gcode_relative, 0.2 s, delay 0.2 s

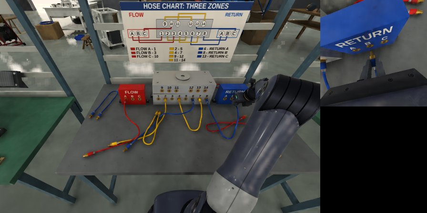R 604 -312 57, 49 1 -87, 1 -100 -1, 15. Base. Head 0 44. Camera 24 152 585, 72 0 -69, 0 -100 0

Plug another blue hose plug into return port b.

G91 G1 X4.7 Y-1.2 Z0.4 A0.0 B0.5 C0.0 S0.0
